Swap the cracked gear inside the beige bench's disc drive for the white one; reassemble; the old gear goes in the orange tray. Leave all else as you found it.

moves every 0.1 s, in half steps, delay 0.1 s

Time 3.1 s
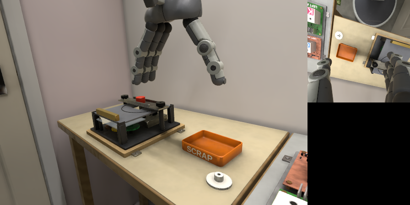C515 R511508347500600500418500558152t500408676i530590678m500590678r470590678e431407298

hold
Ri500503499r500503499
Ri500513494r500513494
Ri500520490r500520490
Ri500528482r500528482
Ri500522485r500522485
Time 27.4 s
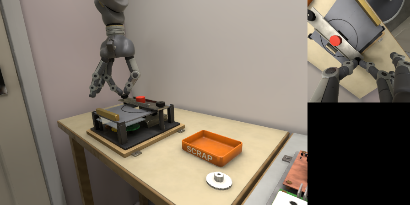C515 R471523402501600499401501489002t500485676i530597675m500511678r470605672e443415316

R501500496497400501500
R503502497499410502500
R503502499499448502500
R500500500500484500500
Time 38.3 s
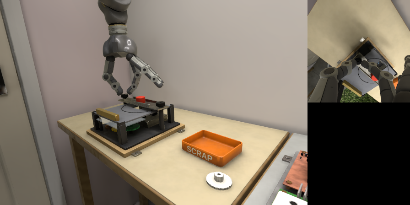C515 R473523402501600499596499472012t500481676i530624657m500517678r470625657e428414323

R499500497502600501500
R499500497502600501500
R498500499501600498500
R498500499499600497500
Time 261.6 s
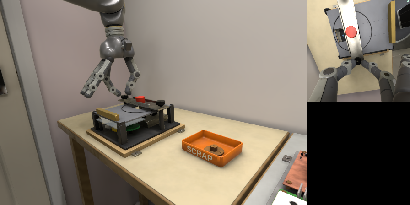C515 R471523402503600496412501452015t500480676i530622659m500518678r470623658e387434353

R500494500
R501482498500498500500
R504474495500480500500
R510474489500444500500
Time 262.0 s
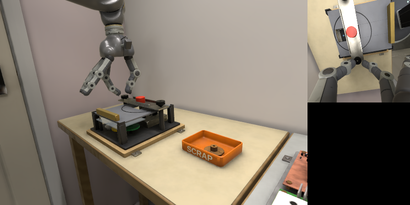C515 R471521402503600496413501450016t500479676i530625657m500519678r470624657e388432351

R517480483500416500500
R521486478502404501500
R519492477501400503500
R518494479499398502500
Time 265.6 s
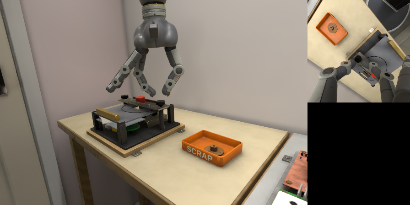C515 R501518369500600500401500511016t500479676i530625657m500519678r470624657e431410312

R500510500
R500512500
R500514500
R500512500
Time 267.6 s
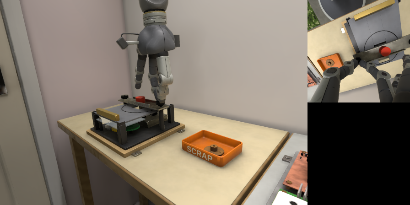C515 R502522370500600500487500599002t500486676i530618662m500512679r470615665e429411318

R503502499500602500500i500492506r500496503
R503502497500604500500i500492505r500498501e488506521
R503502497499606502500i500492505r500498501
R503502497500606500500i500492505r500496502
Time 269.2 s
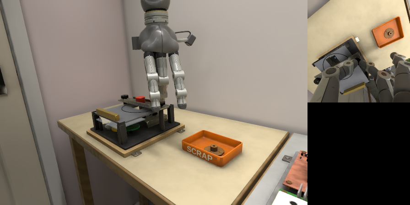C515 R502522368500600501492501400002t500485676i530598675m500511679r470598675e412422343

R497502501499614502500
R497502503497614501500
R499502502497600501500
R499502502499556502500
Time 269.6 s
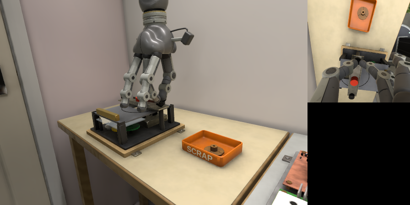C515 R501522368499600501420500439002t500486676i530598675m500511679r470598675e406434356

R500502500500516500500
hold
hold
R500502500500494500500i500501500m500492496
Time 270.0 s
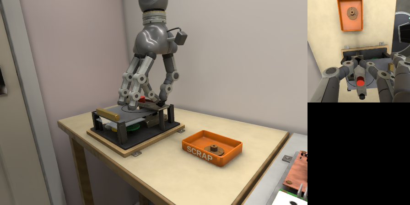C515 R501522368499600501416500445002t500486676i530598675m500511679r470598675e405435357

R500502500500488500500t500503498i500509495m500496497r500509495
R503502499500474500500t500498500i500517490m500502499r500516490
R503502499500454500500t500496500i500521486m500505500r500520488
R503500499500422500500t500495500m500506500r500518487
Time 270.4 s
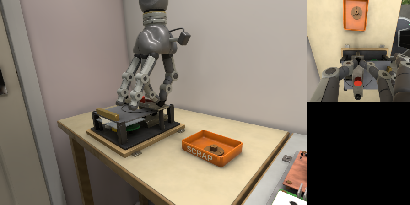C515 R502523368499600501429500429004t500485675i530612667m500513678r470611667e407432354

R501500498500396500500t500494500i500512490r500513490
R503500499502388501500t500495501i500507494m500502500
R504500500503386499500
R504500501501384498500
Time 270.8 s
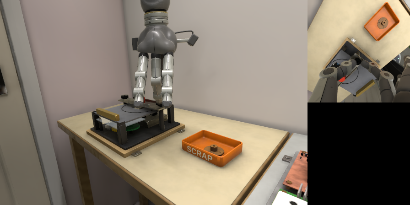C515 R502523368499600501506501400013t500480676i530624657m500517678r470624658e414421341

R502500501501386498500
R502498501503388499500
R502498501503390499500
R501500503501390498500t500501500e520488473
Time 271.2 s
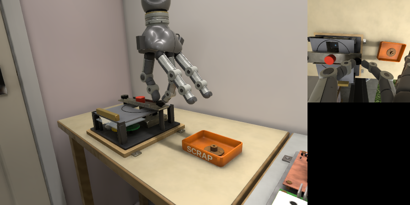C515 R503523368499600501581501441014t500479676i530624657m500517678r470624657e420415330

R500500504500392500500
R501500503500394500500t500502500
R502500501503394499500
R499500502503396499500
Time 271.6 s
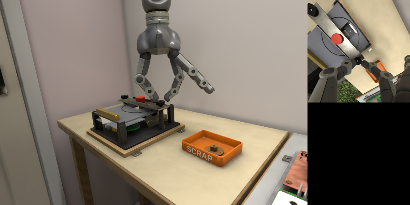C515 R503523369499600501598501520013t500481676i530624657m500517678r470624657e424413325

R497500503500396500500
R499500502500396500500
R499500502501396498500
R497500501503396499500
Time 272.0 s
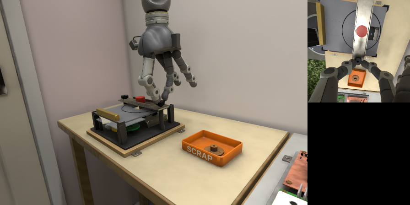C515 R503523369499600501553500585012t500481676i530624657m500517678r470624657e428412320

R496500499500398500500t500500499
R498500499500400500500e505498491
R497500501501402498500
R496500500503400499500
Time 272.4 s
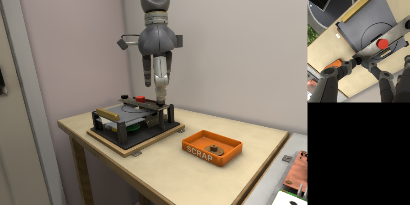C515 R502523369499600501477499597012t500482675i530624657m500517678r470624657e429411318

R499500497500400500500
R499500497500400500500
R498500499500400500500t500500501
R499500497501402498500
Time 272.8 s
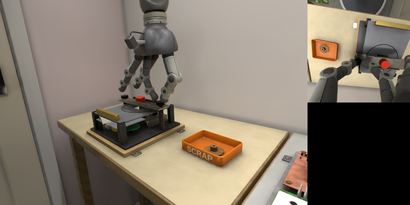C515 R501523369499600500415499553012t500481675i530624657m500517678r470624657e431411315

R501500498503408499500
R501500498502444501500
R500500500500482500500
hold
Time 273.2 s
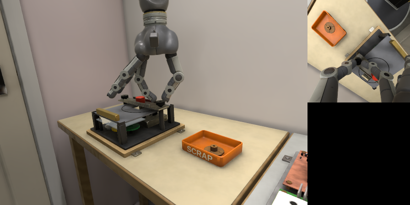C515 R502523369499600501401499511012t500482676i530624657m500517678r470624657e432411313

hold
R500500500500502500500t500505500m500496500
R500500500500508500500t500506500m500495500
R500500500500526500500
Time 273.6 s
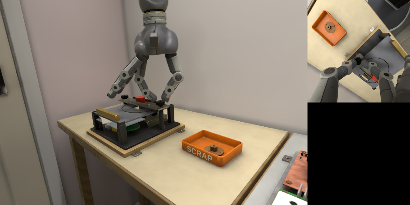C515 R502522369499600501401499514008t500483676i530624657m500514678r470624657e432410313

R499500502499548502500t500506499m500495500
R499502502499572502500t500506499m500495500
R502502501499592502500t500501500m500495500e490502515
R500502500499598502500t500503499i500499501m500496498
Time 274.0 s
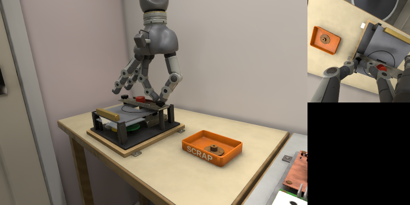C515 R502522369499600501421499562002t500487676i530624657m500512679r470624657e431411315

R501502503499600502500t500505498i500495505m500492496r500495504
R502502501499600502500t500506497i500493506m500492495r500493506
R502502501497600501500i500493506r500493506
R502502501497600501500i500492506m500491496r500492506
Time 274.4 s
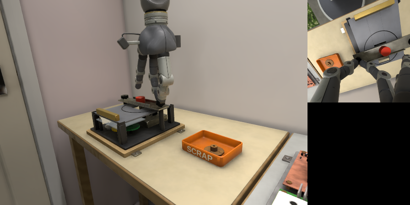C515 R502522369499600501487499599002t500487676i530618662m500513678r470619662e429412318

R502502501500600500500i500492506r500492506
R503502499500600500500i500492506r500492506
R503502499499602502500i500492505r500492505e487506519
R503502499499604502500i500493504r500492505
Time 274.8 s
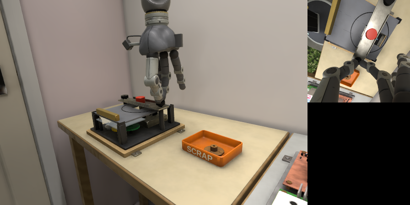C515 R503523369498600501561500579002t500487676i530610669m500512678r470610669e427412321

R501502498500604500500
R501502496500604500500i500494503r500494503
R501502496497604501500i500494503
R501502496497606501500e481510529
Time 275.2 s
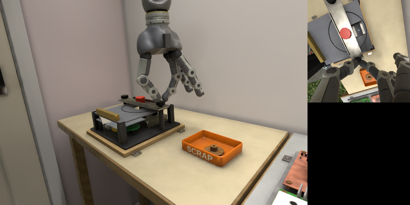C515 R503523369499600501599501511002t500486676i530602673m500512678r470602673e424413325

R501502496499606502500i500495502r500496502
R499502497499606502500
R499502497497610501500
R499502497497612501500
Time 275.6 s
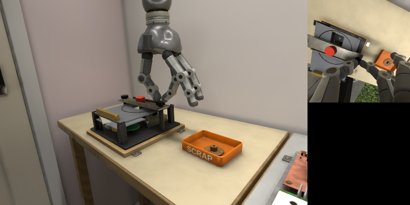C515 R503523368499600502574502433002t500486676i530597675m500512678r470598675e420416331

R499502497497614501500e470524546
R497502497499616502500
R498502499497616501500
R498502499497614503500
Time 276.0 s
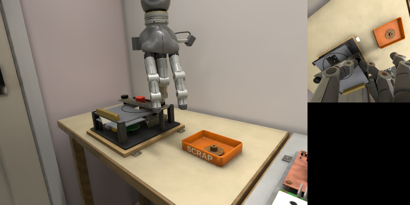C515 R502523368499600502495502400002t500486676i530597675m500512678r470598675e413422342

R498502499497614503500
R497502501497616501500
R497502501497604501500
R500502500499560502500
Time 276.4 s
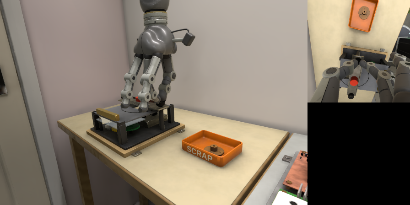C515 R502523368499600502421500438002t500486676i530597675m500512678r470598675e407433355

R501502498499520502500
hold
hold
R501500498500494500500i500501500
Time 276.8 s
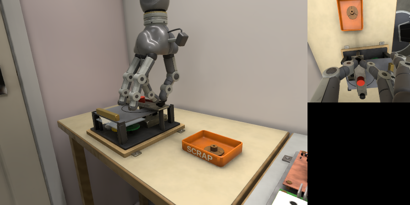C515 R502523368499600502416500446002t500486676i530597675m500512678r470598675e406434356

R501502498500488500500t500503499i500508496m500495498r500508496
R501502498500472500500t500498499i500516491m500501499r500516490
R501502498500454500500t500495500i500521487m500504500r500523485
R501502498501424498500t500495500i500519487m500505500r500519486
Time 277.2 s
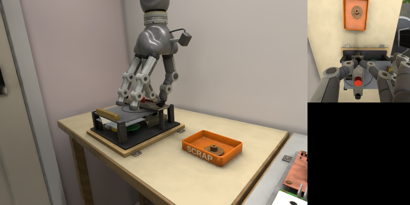C515 R502523368498600502429500429004t500485675i530611667m500513678r470612667e408431353

R501500498501396498500t500494501i500513490r500513490
R503500499503386499500i500507494
R504500501503384499500t500496501r500505496
R504500501501384498500r500502498
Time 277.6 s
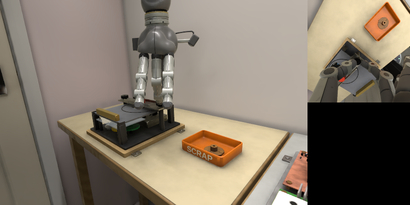C515 R502523368498600502506502400012t500481676i530624658m500517678r470624658e414420340

R502500501501386498500
R502500501503388499500r500501499e525480462
R501498503503390499500t500499500
R501500503503392499500r500503497
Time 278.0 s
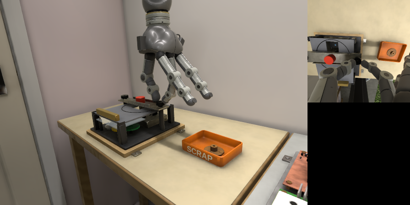C515 R503523368498600501581502441014t500479676i530624657m500517678r470623659e420416331

R503500503503392499500t500501500
R501500503503392499500t500502500
R499498502503394499500
R499500502503396499500
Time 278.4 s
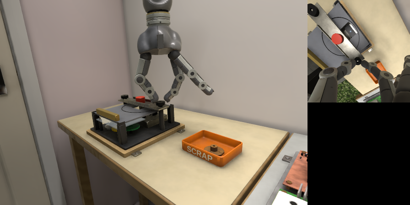C515 R503523369498600501598502520013t500480676i530624657m500517678r470622659e425413324

R499500502503396499500
R497500501501396498500
R497500501501396496500e507496488
R497500501503398499500
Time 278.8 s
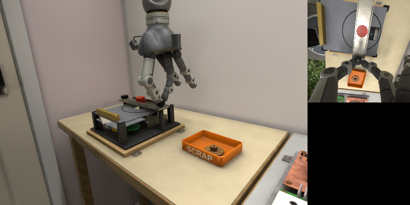C515 R503523369499600501553499585012t500481676i530624657m500517678r470622659e428412320

R497500501503398499500
R500500500503400499500
R498500499501400498500
R498500499501400498500
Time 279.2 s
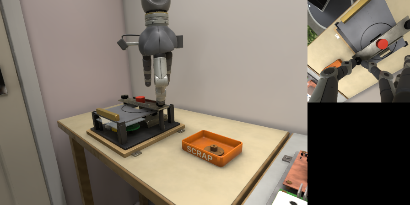C515 R502523369498600502477498597012t500481676i530624657m500517678r470622659e430411317

R496500499503400499500
R496500499503400499500
R498500499501402498500
R501500498501400498500t500501499
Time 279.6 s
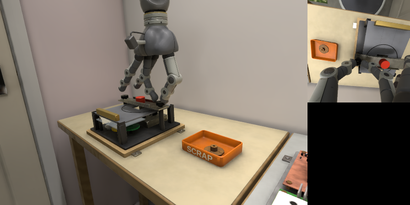C515 R501523369498600502416498554012t500481676i530624657m500517678r470622659e432411314

R501500498503406499500
R500500500503444499500
R500500500500482500500
Rt500499500
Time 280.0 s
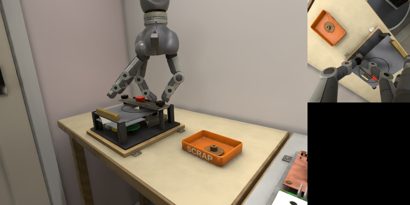C515 R501523369498600502401498511011t500482675i530624657m500517678r470622659e433411312

R500500500
Rt500503501m500496500r500502498
R500500500500502500500m500495500
R500500500500508500500t500504500m500495500
